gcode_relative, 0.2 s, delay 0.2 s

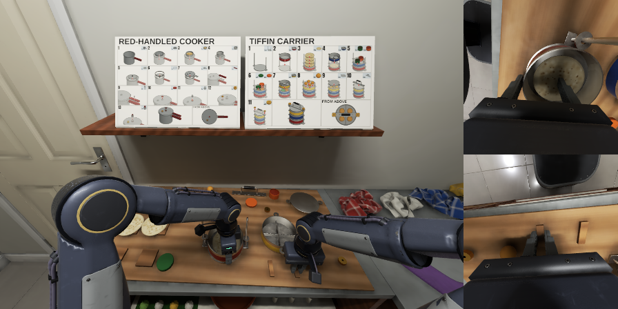R 350 -222 25, 0 0 -100, 4 100 0, 15. L 406 16 42, 1 0 -100, 99 15 1, 70. Base. Head 0 31. Camera 62 0 652, 86 0 -51, 0 -100 0

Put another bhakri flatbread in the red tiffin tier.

T1 G91 G1 X0.0 Y0.0 Z0.0 A0.0 B0.0 C0.0 S0.0
T2 G91 G1 X0.7 Y-3.8 Z0.0
